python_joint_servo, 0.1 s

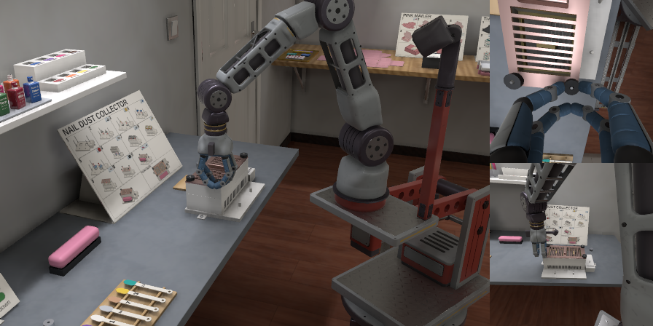R joints 17 16 113 0 51 -147, 770 -135 897, -1 0 -100, -66 76 0, 18, tips 18 -16 146, 18 18 145, -18 5 141, -18 -6 142. Torso joints 276. Base. Camera 1489 955 1530, -55 -73 -40, -80 60 0
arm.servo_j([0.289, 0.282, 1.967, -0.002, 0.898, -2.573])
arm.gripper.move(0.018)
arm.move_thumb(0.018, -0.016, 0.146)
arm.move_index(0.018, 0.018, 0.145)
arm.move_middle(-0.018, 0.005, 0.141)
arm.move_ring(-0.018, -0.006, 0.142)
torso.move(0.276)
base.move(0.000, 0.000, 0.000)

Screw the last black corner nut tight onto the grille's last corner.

arm.servo_j([0.304, 0.294, 1.947, 0.002, 0.906, -2.075])
arm.gripper.move(0.002)
arm.move_thumb(0.018, -0.002, 0.141)
arm.move_index(0.018, 0.000, 0.139)
arm.move_middle(-0.018, -0.001, 0.139)
arm.move_ring(-0.018, 0.000, 0.140)
